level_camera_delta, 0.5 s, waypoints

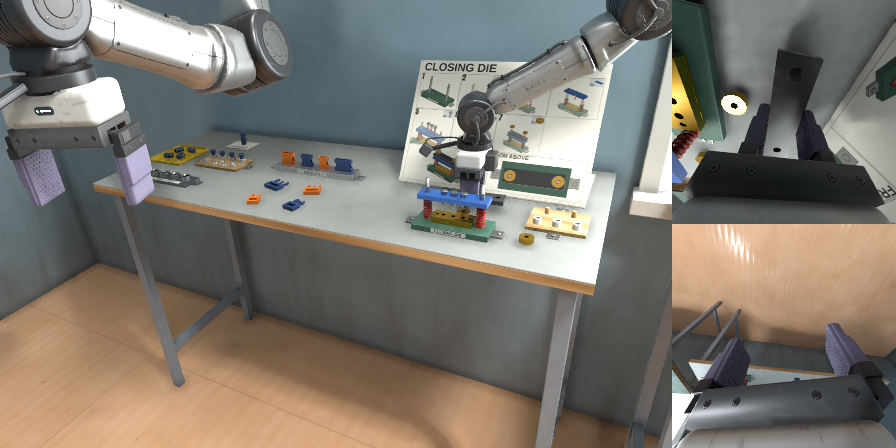R -265 185 470, 0 100 0, -99 0 16, 94. L 257 469 996, 0 100 0, 46 0 89, 36. Base. Camera 1304, -4 47 88, 100 8 0

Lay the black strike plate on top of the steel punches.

R500500500 L460412436500500500490 B500500500
